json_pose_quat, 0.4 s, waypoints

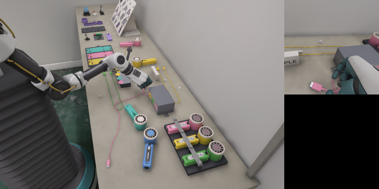R 582 -296 49, 35 14 -93, 37 -93 0, 13, tips 17 27 106, 18 67 108, 6 43 74, -10 40 66, -21 39 60. Base. Camera -53 -886 729, 55 51 -66, 69 -72 1
{"arm": {"position": [0.582, -0.296, 0.049], "rotation": [0.035, -0.965, -0.183, -0.186], "gripper": 0.013, "thumb": [0.017, 0.027, 0.106], "index": [0.018, 0.067, 0.108], "middle": [0.006, 0.043, 0.074], "ring": [-0.010, 0.040, 0.066], "little": [-0.021, 0.039, 0.060]}, "base": [0.000, 0.000, 0.000]}

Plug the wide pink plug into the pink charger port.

{"arm": {"position": [0.608, -0.291, -0.005], "rotation": [0.040, -0.961, -0.203, -0.183], "gripper": 0.014, "thumb": [0.017, 0.027, 0.107], "little": [-0.021, 0.039, 0.059]}}
